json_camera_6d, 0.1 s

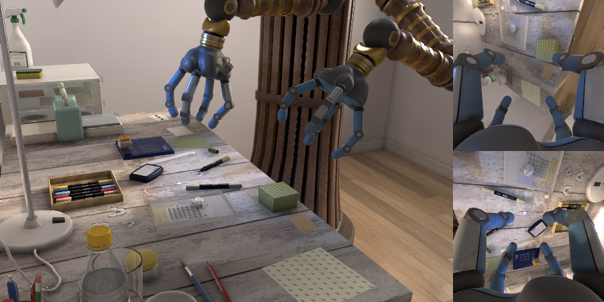R -85 -89 1164, -25 94 22, -93 -30 22, 85, tips 0 -52 179, 52 0 179, 0 52 179, -52 0 179. L 196 -41 1050, -59 81 -2, 15 13 98, 130, tips 0 75 179, 74 0 179, 0 -74 179, -75 0 179. Camera 519, 1 -94 -35
{"right": {"position": [-0.085, -0.089, 1.164], "rotation": [-0.269, 0.147, -0.952, -0.929, -0.298, 0.217], "gripper": 0.085, "thumb": [0.000, -0.052, 0.179], "index": [0.052, 0.000, 0.179], "middle": [0.000, 0.052, 0.179], "ring": [-0.052, 0.000, 0.179]}, "left": {"position": [0.196, -0.041, 1.050], "rotation": [-0.794, -0.575, 0.199, 0.151, 0.130, 0.980], "gripper": 0.130, "thumb": [0.000, 0.075, 0.179], "index": [0.074, 0.000, 0.179], "middle": [0.000, -0.074, 0.179], "ring": [-0.075, 0.000, 0.179]}}

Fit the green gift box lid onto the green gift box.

{"done": true}
